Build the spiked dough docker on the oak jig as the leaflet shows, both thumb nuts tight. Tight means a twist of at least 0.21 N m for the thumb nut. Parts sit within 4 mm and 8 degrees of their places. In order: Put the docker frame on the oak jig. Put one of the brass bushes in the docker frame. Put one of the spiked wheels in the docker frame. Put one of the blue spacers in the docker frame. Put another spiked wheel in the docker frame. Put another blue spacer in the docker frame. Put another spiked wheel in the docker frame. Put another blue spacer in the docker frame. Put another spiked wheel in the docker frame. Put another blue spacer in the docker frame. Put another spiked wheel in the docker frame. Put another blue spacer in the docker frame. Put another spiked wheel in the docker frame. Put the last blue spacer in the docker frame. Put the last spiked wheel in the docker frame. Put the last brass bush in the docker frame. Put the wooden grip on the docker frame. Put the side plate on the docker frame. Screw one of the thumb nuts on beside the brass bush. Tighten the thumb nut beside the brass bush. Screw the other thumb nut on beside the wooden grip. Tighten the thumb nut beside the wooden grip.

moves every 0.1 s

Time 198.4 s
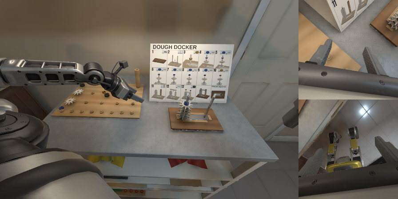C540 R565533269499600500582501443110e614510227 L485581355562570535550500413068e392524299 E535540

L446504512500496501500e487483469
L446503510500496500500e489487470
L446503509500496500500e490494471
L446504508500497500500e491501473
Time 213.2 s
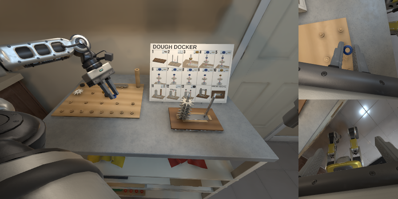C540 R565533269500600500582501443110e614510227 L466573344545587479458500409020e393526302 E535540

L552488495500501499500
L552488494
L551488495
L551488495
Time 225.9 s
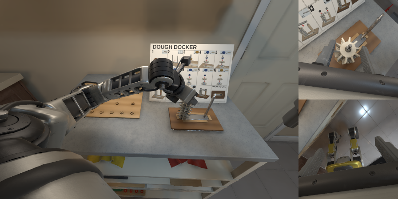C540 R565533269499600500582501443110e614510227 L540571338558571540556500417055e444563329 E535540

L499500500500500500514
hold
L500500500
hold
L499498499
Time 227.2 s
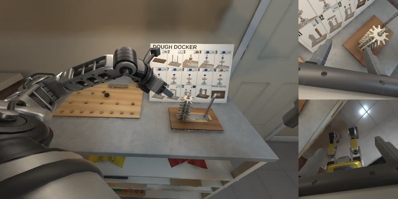C540 R565533269499600500582501443110e614510227 L514568348560571538553500415069e413549320 E535540

L455511526500502500500
L455510525
L455510525
L454510525e486455476
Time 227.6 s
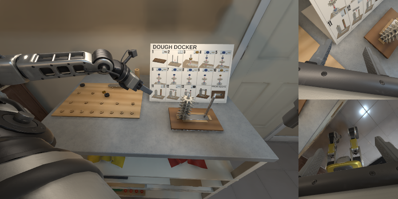C540 R565533269499600500582501443110e614510227 L494573359561571536552500414069e396527307 E535540

L454510524e489468478
L453510524500499500500
L453510523
L453511522500499501500
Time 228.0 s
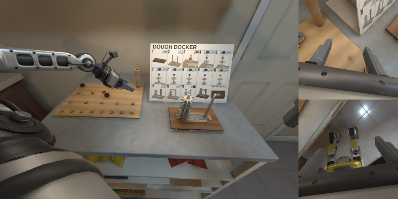C540 R565533269499600500582501443110e614510227 L476576368560571537553500415069e393516299 E535540

L453512522500498500500
L453512522
L453512522500499501500
L454513521500498501500
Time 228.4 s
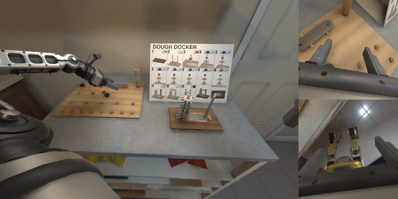C540 R565533269499600500582501443110e614510227 L452582379559571539555500416069e391518296 E535540

L456513520
L460513519500499500500
L471514514500499500500
L482513509
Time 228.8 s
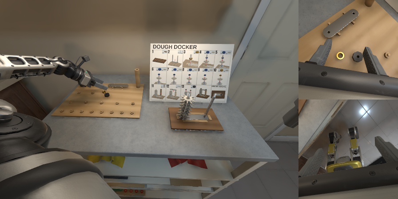C540 R565533269499600500582501443110e614510227 L435588387559571540557499418069e392523299 E535540

L491508504
hold
hold
hold
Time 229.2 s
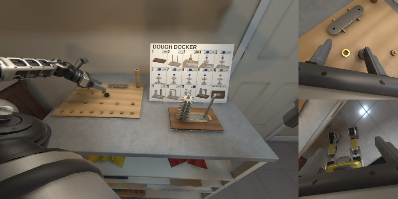C540 R565533269499600500582501443110e614510227 L432590388558571540557500418069e392524300 E535540

L500509500501499500462
L501517500
L501519499
L500516500
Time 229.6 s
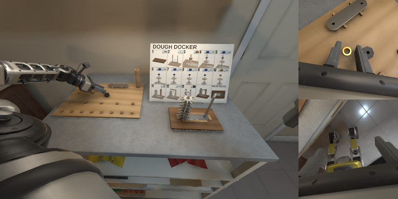C540 R565533269499600500582501443110e614510227 L433596388558570541557500418031e392526301 E535540

L500509500
hold
hold
L500500500500500501481
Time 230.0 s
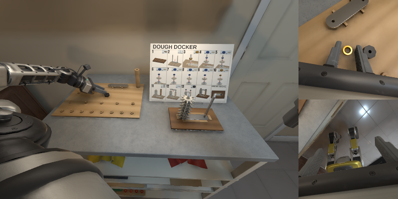C540 R565533269499600500582501443110e614510227 L433598388558570541557500418031e393526302 E535540

hold
hold
hold
L501498499
L504488498
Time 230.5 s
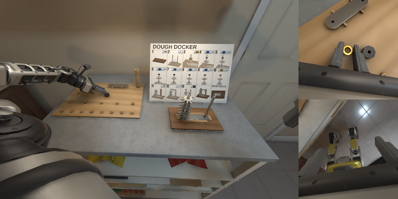C540 R565533269500600500582501443110e614510227 L433598388558571541557501418020e393526302 E535540

L510478496
L524474491
L537476486
L544478483500499499500
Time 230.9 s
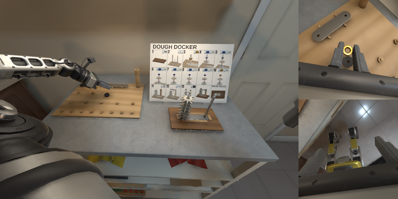C540 R565533269500600500582501443110e614510227 L445586383557571541558501418020e391521298 E535540

L547480482e500490497
L548481481e502493501
L547481481499499500500
L547482481
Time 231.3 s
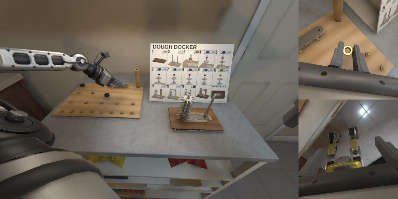C540 R565533269500600500582500443110e614510227 L466578375557571542559501419020e392516298 E535540

L548482481
L548483481500499499500
L548484480500498499500
L547484480
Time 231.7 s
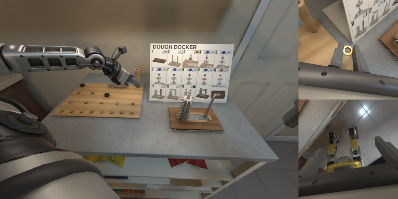C540 R565533269500600500582501443110e614510227 L488570366556571542560500420020e395521304 E535540

L546484480
L546485479
L547486478
L547487476e553544532
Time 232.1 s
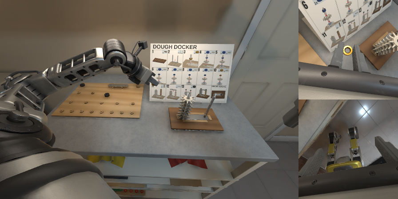C540 R565533269500600500582501443110e614510227 L509564356557570543560500420020e409548318 E535540

L547488474500501500500
L547489474500502500500
L546490473500502500500
L544492474500502500500
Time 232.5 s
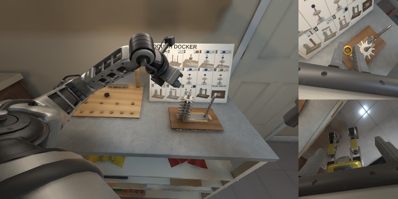C540 R565532269500600500582501443110e614510227 L530558345558570542558500419020e434557329 E535540

L539496477500502500500
L528503484500502500500
L516508491
L506506496
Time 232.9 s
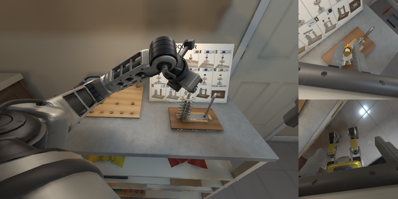C540 R565532269500600500582501443110e614510227 L540560339558571540557500418020e449559331 E535540

hold
hold
L499503499
L499507498
L500511499
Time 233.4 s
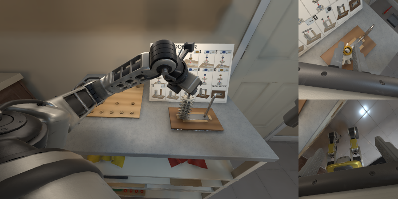C540 R565532269499600500582501443110e614510227 L540562338558571540557500418020e448560331 E535540

L500513500
L500514500
L500512500
L500508499
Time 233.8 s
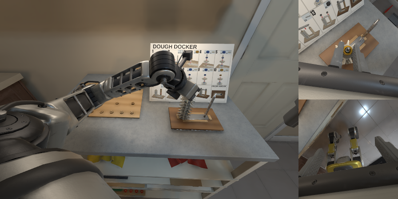C540 R565532269499600500582501443110e614510227 L540567338558570540557500418020e446563329 E535540

hold
hold
L500501500
L500501500499500501528
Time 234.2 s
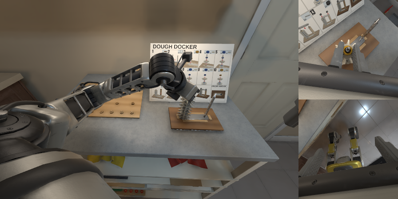C540 R565532269499600500582501443110e614510227 L540568338558570541557500418021e446563329 E535540

hold
hold
hold
L499498500
L494491497
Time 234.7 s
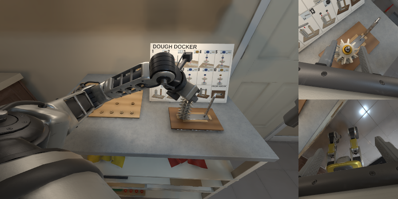C540 R565532269499600500582501443110e614510227 L540568338558571540557500418048e446563329 E535540

L487483495
L479482502499500501500
L473486513
L469493525498500502500
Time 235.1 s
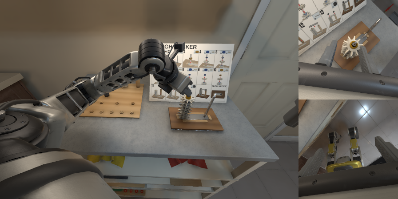C540 R565532269499600500582501443110e614510227 L531561340557572540557500418048e439559330 E535540

L466499533497500504500
L465502536497500504500
L465503537498500504500
L465502537498500504500
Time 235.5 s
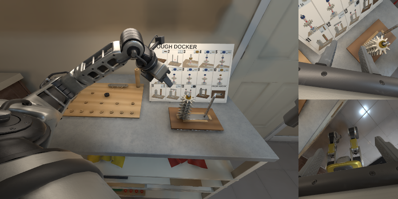C540 R565532269499600500582501443110e614510227 L516561355553577536557500418048e424553326 E535540

L465502536498500503500
L465502537498499503500
L465503537498499504500
L465503537498500504500
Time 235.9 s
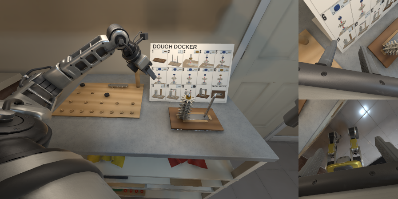C540 R565532269499600500582501443110e614510227 L502562369549580534557500418048e415548323 E535540

L465502536497500504500
L465502536497499504500
L466503536498500504500
L468503535498500504500
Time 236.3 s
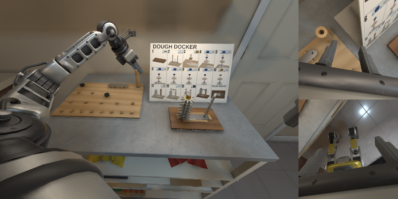C540 R565532269499600500582501443110e614510227 L484563388544584530557499418048e415546323 E535540

L472504532
L482508524499499502500
L492510516
L498507508500500502500
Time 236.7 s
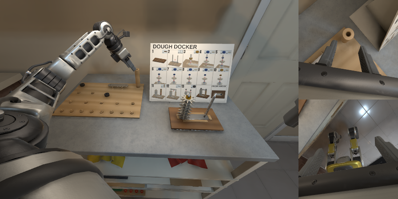C540 R565532269500600500582501443110e614510227 L476566398542586528557499418048e419546326 E535540

hold
L500500500
hold
L501502501
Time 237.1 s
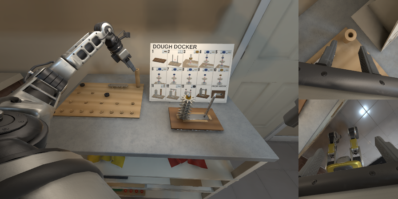C540 R565532269500600500582501443110e614510227 L476567399541587528557500418048e420546326 E535540

L506510503
L511520506
L513526508
L513527509
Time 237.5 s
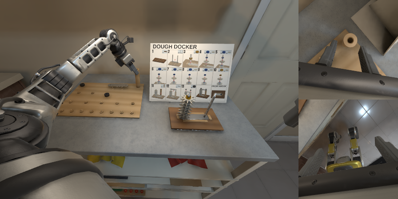C540 R565532269499600500582501443110e614510227 L480574401541587528557500418048e423549327 E535540

L511523508
L509518506
L505510503
hold
